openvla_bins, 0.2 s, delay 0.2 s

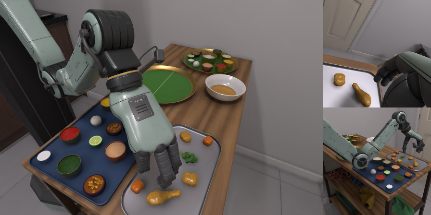R -18 109 379, -4 75 66, 53 57 -63, 84, tips 20 2 149, 30 103 150, 8 107 150, -14 49 80. Base. Camera 456, 4 -76 -65

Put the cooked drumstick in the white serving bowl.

125 144 130 127 137 136 132 128 133 128 128 128 128 128 126 128 128 128 128 128 128 128
